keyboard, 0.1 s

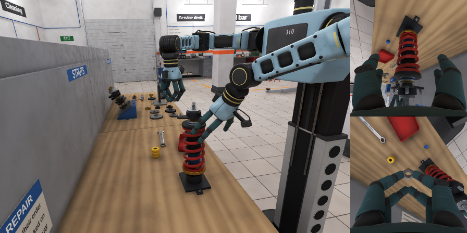R -19 194 833, 0 100 -1, 82 -1 -57, 13, tips 18 -15 130, 19 14 130, -19 4 127, -19 -6 127. L 111 256 619, -34 85 40, -75 1 -66, 112, tips 19 66 131, 19 -66 131, -19 -66 131, -19 66 131. Base. Camera 1264, -1 31 95, 100 3 0

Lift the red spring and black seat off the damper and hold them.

R> d2 f24 w2 x13 L> a10 w12
